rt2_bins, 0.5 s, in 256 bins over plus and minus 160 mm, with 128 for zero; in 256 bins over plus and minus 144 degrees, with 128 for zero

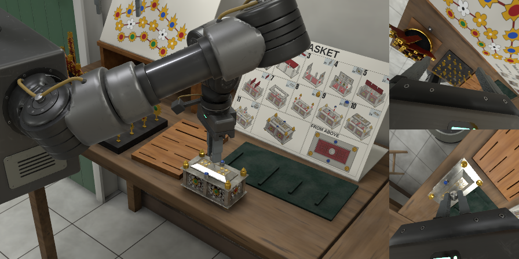R 439 -233 110, 0 0 -100, 32 95 0, 18. L 535 318 288, 0 0 -100, 64 -77 0, 110. Base. Camera -223 -975 788, 54 66 -52, 78 -63 1

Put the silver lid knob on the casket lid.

0 128 128 120 128 128 128 254 128 128 128 128 128 128 0 128 128 128
